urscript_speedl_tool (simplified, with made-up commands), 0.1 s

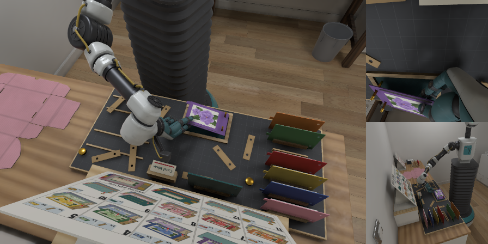R 4 657 421, 79 14 60, -21 98 5, 1, tips 16 38 124, 25 54 126, 6 55 125, -10 43 56, -22 42 51. Base. Camera 725, -2 85 53, 100 3 0

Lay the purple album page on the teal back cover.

speedl(in_tool([0.009, 0.006, 0.007, -0.16, -0.03, 0.12]), a=5)
rq_move(255)
set_thumb([0.000, 0.000, 0.000])
set_index([0.000, 0.000, 0.000])
set_middle([0.000, 0.000, 0.000])
set_ring([0.000, 0.000, 0.000])
set_little([0.000, 0.000, 0.000])
set_base([0.000, 0.000, 0.00])
